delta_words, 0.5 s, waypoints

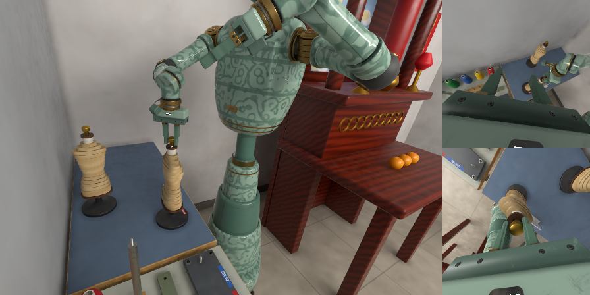R -152 327 739, 0 100 0, -99 0 16, 27. L -23 32 502, -76 64 5, 7 -1 100, 58. Base. Camera 1485, 3 42 91, 100 -8 0

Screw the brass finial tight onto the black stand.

R down 5 away 2 cw 55 close 27 L away 1 tipaway 0 B500500500
